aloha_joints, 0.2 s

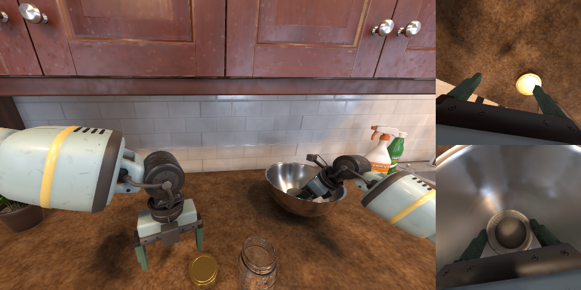R joints 92 51 -49 78 -100 73 -17, 668 -368 959, 47 32 -82, 57 -82 1, 89. L joints 150 18 -120 101 -60 69 84, 472 67 986, -1 0 -100, 26 -96 0, 110. Torso joints 398. Camera 210 -9 1344, 93 -10 -34, -10 -99 0
[2.618, 0.315, -2.086, 1.763, -1.052, 1.205, 1.469, 1.00, 1.613, 0.896, -0.850, 1.354, -1.753, 1.277, -0.302, 0.81, 0.398]

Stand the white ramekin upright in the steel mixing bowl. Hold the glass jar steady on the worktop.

[2.618, 0.315, -2.086, 1.763, -1.052, 1.205, 1.469, 1.00, 1.610, 0.897, -0.850, 1.354, -1.754, 1.274, -0.303, 0.72, 0.398]
